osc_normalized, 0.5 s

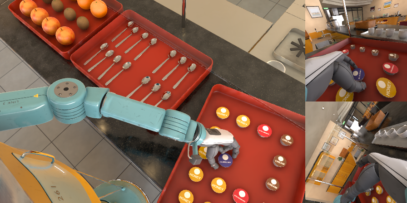R 337 -385 247, 54 84 8, 82 -49 -30, 96, tips 15 -12 123, 21 106 124, 4 106 125. L 477 -289 19, -18 -50 -85, -94 34 0, 32, tips 15 -15 124, 15 -79 125, 6 -44 72. Camera 263 -276 720, 28 36 -89, 67 -74 -9

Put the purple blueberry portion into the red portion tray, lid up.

[0.000, 0.000, 0.000, 0.000, 0.000, 0.000, -1.00, 0.000, 0.000, 0.000, 0.000, 0.000, 0.000, 0.000, 0.000, 0.000, -0.009, 0.009, 0.188, 0.000, 0.000, 0.000, 0.12, -0.002, 0.058, 0.000, 0.000, -0.055, 0.000, 0.000, 0.002, 0.006]
